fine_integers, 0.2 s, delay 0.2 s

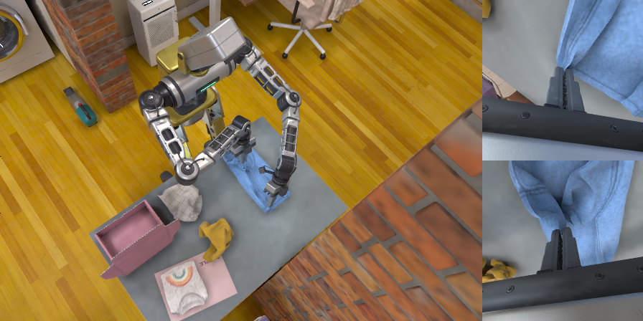R 370 -11 80, 29 -9 -95, 5 100 -8, 3. L 587 -43 44, 26 -49 -83, 4 87 -50, 2. Base. Camera 803 -556 1546, -27 33 -90, 65 76 8
37020,-1066,8017,469,28415,-1286,320,58671,-4278,4384,-432,27765,-7469,231,0,0,0

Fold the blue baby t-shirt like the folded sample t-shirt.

37035,2786,5693,161,28344,-3315,242,58774,-2781,3474,-602,27517,-10032,0,-7,0,-2
